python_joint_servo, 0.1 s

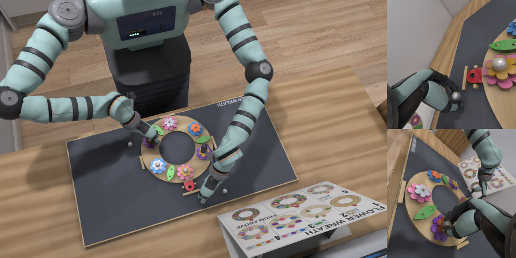R joints 85 61 -97 131 49 -54 82, 397 -85 57, 0 0 -100, 71 70 0, 9, tips 12 28 105, 21 49 106, 5 50 105. L joints 73 31 -65 64 86 -53 14, 633 44 29, 0 0 -100, -71 71 0, 23, tips 12 -21 105, 20 -56 106, 6 -57 105. Torso joints 227. Base. Camera 848 -120 1128, -38 17 -91, 30 95 5
right.servo_j([1.485, 1.068, -1.696, 2.295, 0.853, -0.946, 1.437])
right.gripper.move(0.009)
right.move_thumb(0.012, 0.028, 0.105)
right.move_index(0.021, 0.049, 0.106)
right.move_middle(0.005, 0.050, 0.105)
left.servo_j([1.279, 0.544, -1.137, 1.112, 1.497, -0.922, 0.252])
left.gripper.move(0.023)
left.move_thumb(0.012, -0.021, 0.105)
left.move_index(0.020, -0.056, 0.106)
left.move_middle(0.006, -0.057, 0.105)
torso.move(0.227)
base.move(0.000, 0.000, 0.000)

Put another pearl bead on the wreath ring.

right.servo_j([1.485, 1.068, -1.697, 2.294, 0.853, -0.945, 1.436])
right.gripper.move(0.011)
right.move_thumb(0.012, 0.027, 0.105)
right.move_index(0.020, 0.050, 0.106)
right.move_middle(0.005, 0.052, 0.105)
left.servo_j([1.279, 0.543, -1.137, 1.110, 1.498, -0.922, 0.251])
left.gripper.move(0.013)
left.move_thumb(0.012, -0.026, 0.105)
left.move_index(0.020, -0.050, 0.106)
left.move_middle(0.006, -0.052, 0.105)
